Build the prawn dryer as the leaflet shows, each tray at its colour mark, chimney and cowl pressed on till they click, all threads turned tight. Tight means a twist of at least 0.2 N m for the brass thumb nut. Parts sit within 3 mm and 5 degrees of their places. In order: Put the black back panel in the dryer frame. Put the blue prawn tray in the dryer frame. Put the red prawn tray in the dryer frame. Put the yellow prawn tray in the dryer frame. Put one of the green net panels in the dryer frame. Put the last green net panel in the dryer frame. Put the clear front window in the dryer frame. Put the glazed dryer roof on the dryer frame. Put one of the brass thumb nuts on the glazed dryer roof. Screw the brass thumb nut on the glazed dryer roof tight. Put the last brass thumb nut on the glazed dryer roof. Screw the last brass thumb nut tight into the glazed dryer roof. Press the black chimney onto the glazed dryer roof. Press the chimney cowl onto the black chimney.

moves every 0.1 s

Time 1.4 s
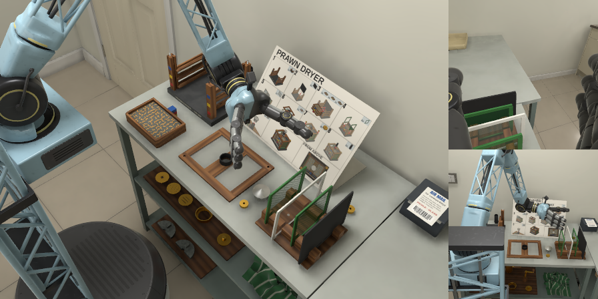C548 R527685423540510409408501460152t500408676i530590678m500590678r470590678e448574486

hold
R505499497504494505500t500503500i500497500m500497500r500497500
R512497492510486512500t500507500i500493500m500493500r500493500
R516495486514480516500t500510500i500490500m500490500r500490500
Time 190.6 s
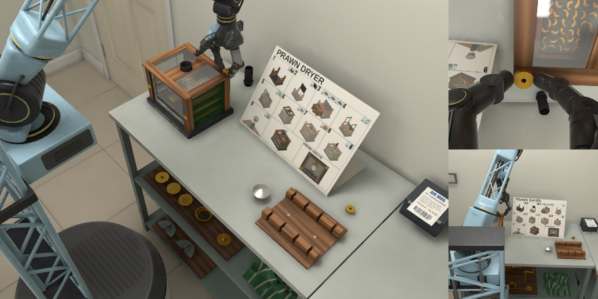C548 R501716538501600501441500581025t500475676i530621660m500523678r470624657e451570465

R500500501500548500500t500510496i500496503m500483494r500493506
R500500500500548500500t500512496i500493506m500483494e489495516
R500499500500548500500t500511496i500494505m500483494r500492506
R500499499500548500500i500495503r500492506
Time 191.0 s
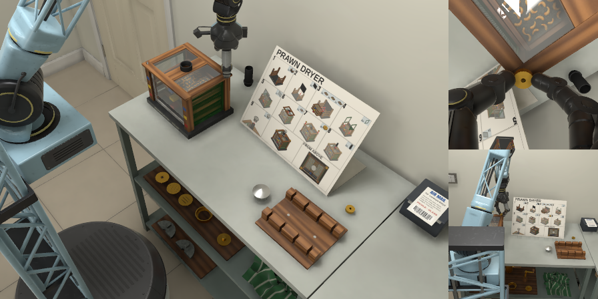C548 R501716538501600501499499600020t500478675i530614666m500520677r470617663e446568472

R500499499500548500500i500495503r500492506
R501499499500548500500i500497502r500492505
R501499499500548500500t500509497i500502499m500486495r500494504
R500500499500548500500t500504499i500504498m500494498r500500499
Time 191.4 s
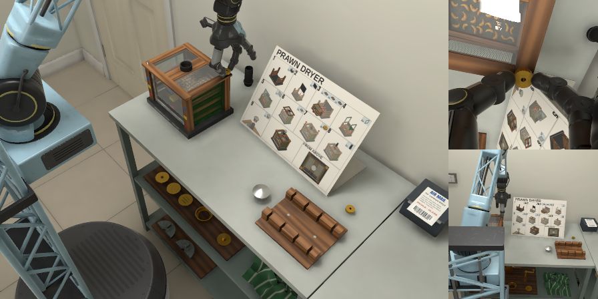C548 R501716538501600501570499572020t500478675i530606671m500521677r470607670e441566480

R500500500500546500500t500499500m500501500r500505497
R500499500500532500500
R500500500500514500500t500499500
Rm500499500
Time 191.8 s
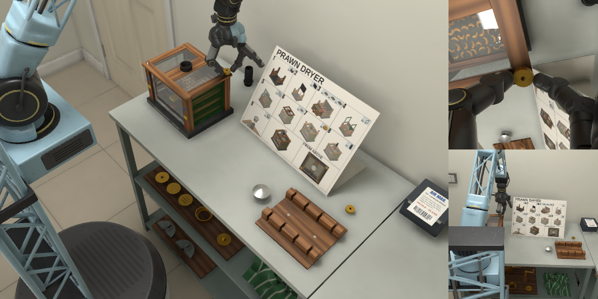C548 R501716538501600501591499541024t500475675i530607671m500523677r470613667e437565484

hold
hold
Rm500499499
R500500500501492499500t500498499m500501499
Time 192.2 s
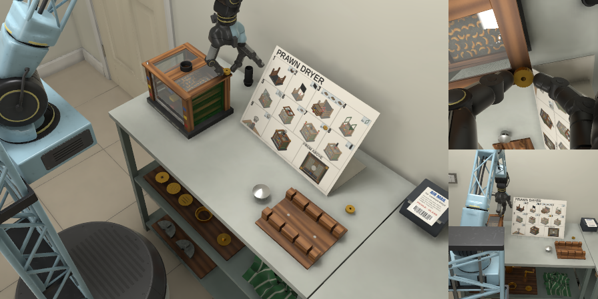C548 R501716538501600501591499542025t500475675i530607671m500523677r470613667e437566485

R499501500503475495500m500502499
R498501499504459494500t500498499
R499500498503453496500t500498500m500501500
R501501499502453499500
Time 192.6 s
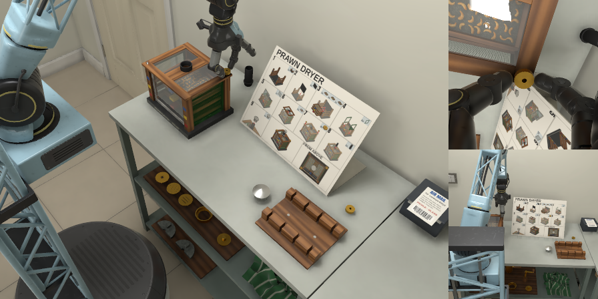C548 R501716538505600506554492584028t500474674i530607671m500525677r470613667e439564478

R502501500501453500500t500498501e521507471
R501501499501452500500
R502501499500451500500
R502501499500451500500t500498501
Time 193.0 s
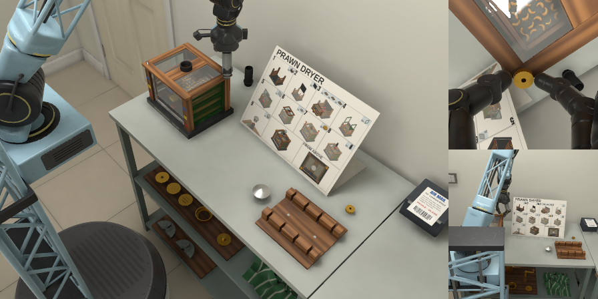C548 R501716538500600508487492599029t500473675i530607671m500525677r470613667e447567467

R501501500500451500500i500506496m500500501r500503497
R500500500500452501500i500508495m500501501r500508494
R501500500500452501500i500514490m500502501r500510492
R501501500500458500500i500510492r500508493
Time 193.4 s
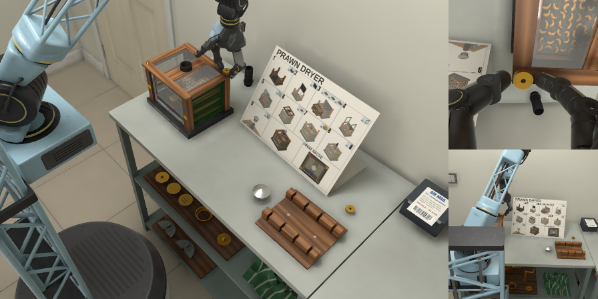C548 R501716537495600505427492567031t500472675i530616665m500526678r470621660e455573459

R500500500501475500500t500499501i500506495r500504496
Ri500507494r500505496
Rr500503497
Rr500503497
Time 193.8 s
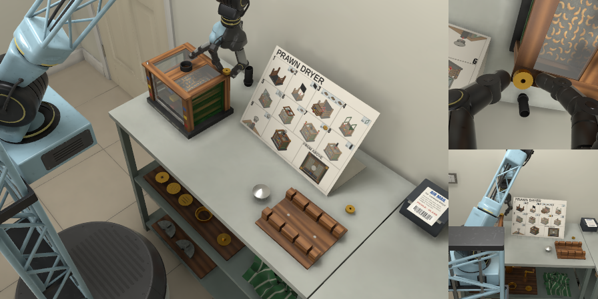C548 R501716537494600505418492556032t500471676i530623658m500526678r470620661e458575456

Ri500502498r500505496
R500501500r500505496
R500502501499500500500
R501503501r500503497
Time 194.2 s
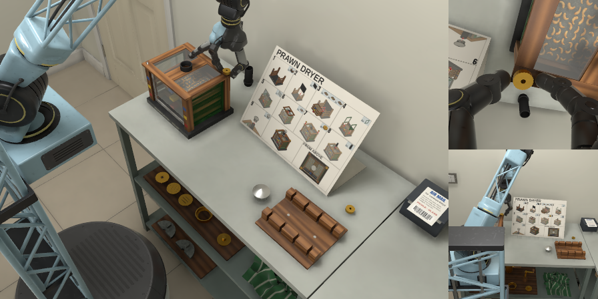C548 R501717538494600505418492557032t500471676i530624657m500526678r470623659e458575457

R500503501
R500500500
R500500499m500501501
hold
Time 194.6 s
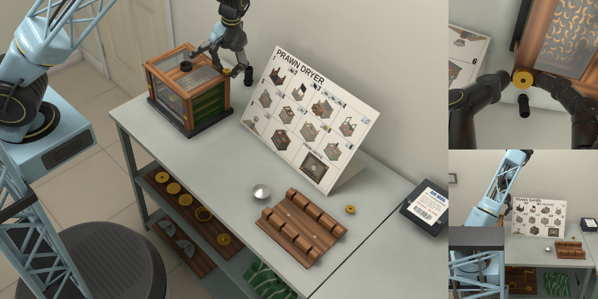C548 R501717538494600505418492557033t500471676i530624657m500527678r470624657e458575457

hold
hold
hold
R500501499500499500500t500501500m500500501
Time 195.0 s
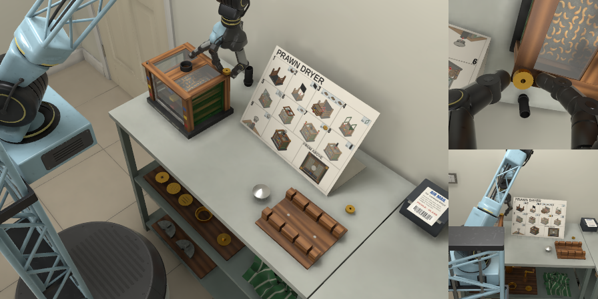C548 R501717538494600505418492557033t500471676i530624657m500527678r470624657e458575457

Rt500505500m500496500
Rt500506500m500492500
Rm500489500
Rt500506500m500494500
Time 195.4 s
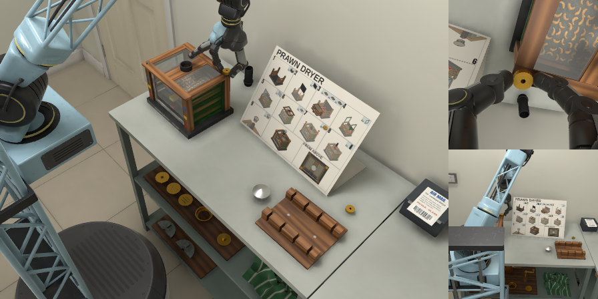C548 R501717538494600505417492556024t500475676i530624657m500522679r470624657e458575457

R500501500t500501500m500494500
Rt500510496i500497502m500485494r500497502
R500502500500503499500t500520491i500493506m500470486r500493506
R500502500500507499500t500528486i500493506m500459477r500492506
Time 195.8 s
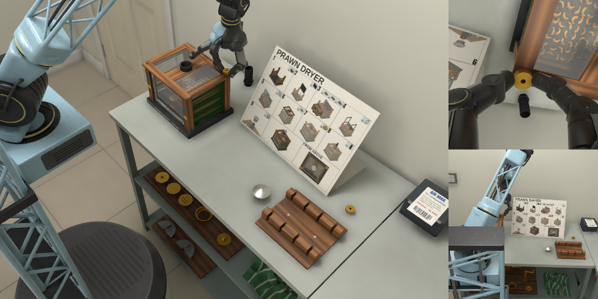C548 R501717538494600505418492557020t500477676i530622659m500520678r470622659e458575457

R500501500500509500500i500492506m500461479r500492506
R500500500500509500500t500527488i500492506m500461479r500492506
R500500500500509500500t500526488i500492506r500492505
R500500500500509499500i500492505r500492505
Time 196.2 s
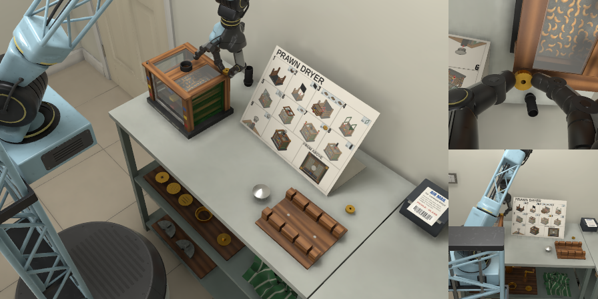C548 R501717537494600506427492568018t500478675i530611667m500520677r470610667e457574458

R500500500500509499500i500492505r500492505
R500500500500509500500i500492505r500492505
R500500500500507500500i500492505r500492504
R501500501500505500500i500492504r500492504
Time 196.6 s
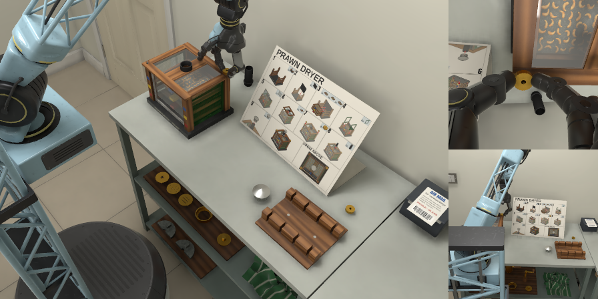C548 R501717537495600507434492575018t500478675i530603672m500520677r470602672e455573459

R500500501500504500500r500493504
R500500500500504500500
R500500500500504500500i500496501r500497502
R500500500500503500500
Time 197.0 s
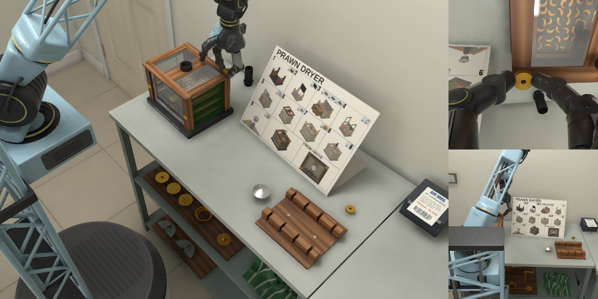C548 R501717537496600507438492578018t500478675i530595676m500520677r470596676e455573460

R500500500500500500500
hold
hold
hold
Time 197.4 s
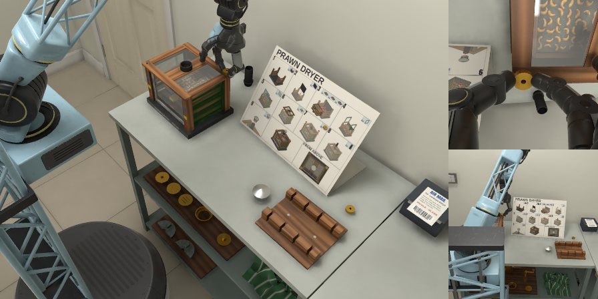C548 R501717537496600507437492577018t500478675i530594676m500520677r470595676e455573460

hold
Rt500522491m500466484r500499500
Rt500510497m500485495
Rt500499500m500499500r500501500
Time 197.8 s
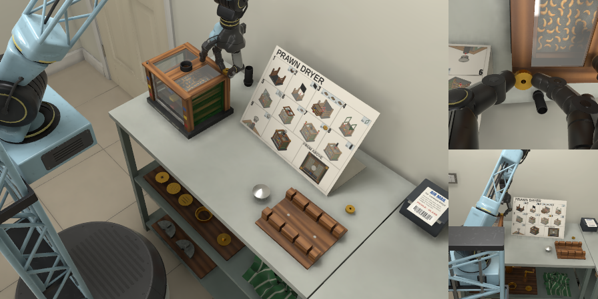C548 R501717537496600507437492577019t500478675i530594676m500520678r470594676e455573460

Rm500501500r500501500
hold
Rt500500499m500500499
Rt500498500i500504498m500502500r500503498
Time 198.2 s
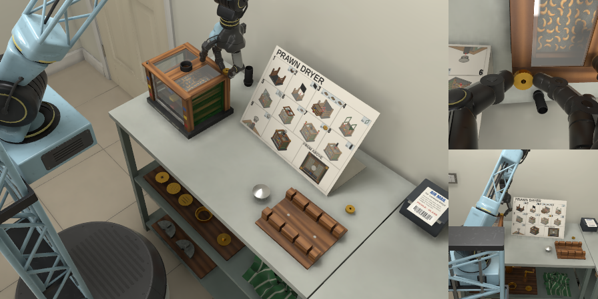C548 R501717537496600507437492578023t500476675i530594676m500522678r470596676e455573460

Rt500495500m500505500
Rt500495500
Rt500497500m500505500
Rt500499500m500502500r500501500
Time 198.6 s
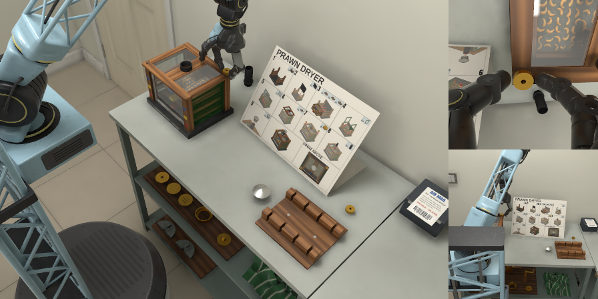C548 R501717538496600507438492578032t500472675i530597674m500527678r470598674e455573460

Rt500501500m500500499
R500499500i500504499m500499500r500504498
Ri500509496r500508495
Rt500499500i500517491r500516490
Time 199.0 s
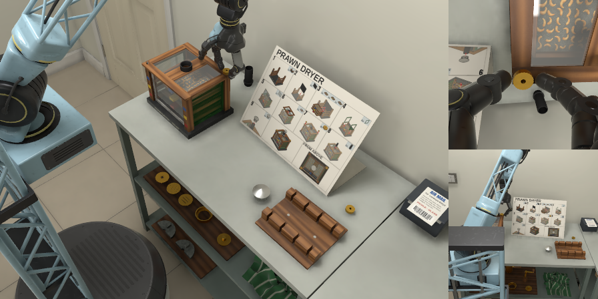C548 R501717538496600507438492578031t500472675i530602673m500527677r470602673e455572460

Ri500518488r500518488
Ri500515489r500516489
R500499500t500499500i500510492m500501500r500510492
R500490499i500507495r500506495
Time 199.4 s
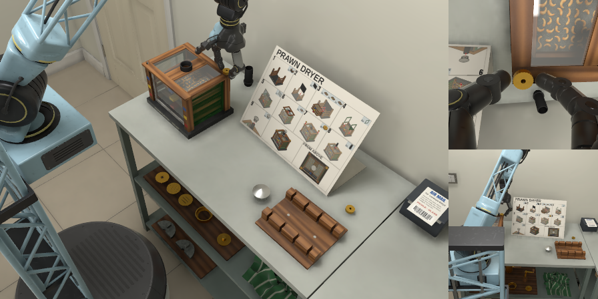C548 R501716538495600507438492578032t500471675i530622659m500527678r470622659e455572460

R500478498500501500500t500498500m500502500
R502470485502509497500t500498500
R505471470505519495500i500501499r500501499
R507475457507527493500m500501500
